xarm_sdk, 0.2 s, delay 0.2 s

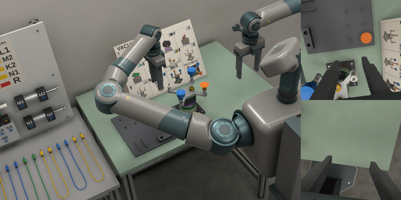R 446 -100 178, 0 0 -100, 9 -100 0, 84. L 560 292 190, -1 -1 -100, 99 10 -1, 49. Base. Camera -773 725 1355, 71 -21 -67, -37 -92 -11
right.set_servo_cartesian([445.5, -100.5, 178.1, -179.9, 0.1, 4.9])
right.set_gripper_position(557)
left.set_servo_cartesian([559.7, 292.5, 190.4, -179.5, 0.4, 95.8])
left.set_gripper_position(323)
base.move(0.0, 0.0, 0.0)

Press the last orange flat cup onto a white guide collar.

right.set_servo_cartesian([445.7, -100.6, 178.0, -179.9, 0.1, 4.9])
left.set_servo_cartesian([609.3, 324.5, 89.4, -180.1, 0.2, 95.8])
base.move(0.0, -0.1, 0.0)
